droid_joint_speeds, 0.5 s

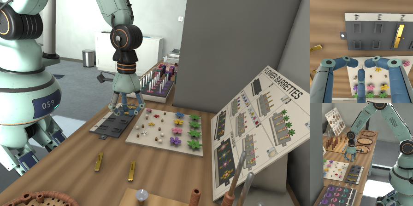R joints 6 26 117 3 27 -70, 410 -47 76, 1 0 -100, 48 88 1, 18, tips 0 -17 133, 14 8 132, -15 9 132. Torso joints 250. Base. Camera 626 -591 383, -19 89 -41, 97 25 8

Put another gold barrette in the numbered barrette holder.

[0.42, 0.32, -0.64, 0.08, 0.33, 0.61, 0.88, 0.000, 0.000, 0.000, 0.000, 0.000, 0.000, 0.000, 0.000, 0.000, 0.000, 0.000, 0.000, 0.000]
